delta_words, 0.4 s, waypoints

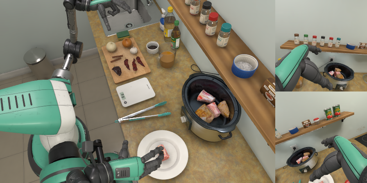R -43 691 274, 32 56 77, 94 -13 -30, 96, tips 15 -12 123, 21 106 124, 4 106 125, -13 107 122, -28 104 102. L -136 628 837, 60 61 -52, -79 33 -52, 96, tips 15 12 123, 24 -105 124, 6 -106 125, -10 -40 68, -22 -39 62. Camera 1216, -7 81 58, 100 8 0

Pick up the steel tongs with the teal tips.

R right 0 L left 1 down 23 near 9 tipaway 2 cw 5 tipleft 1 close 21t500486501i500519501m500516500r500500499l501500498
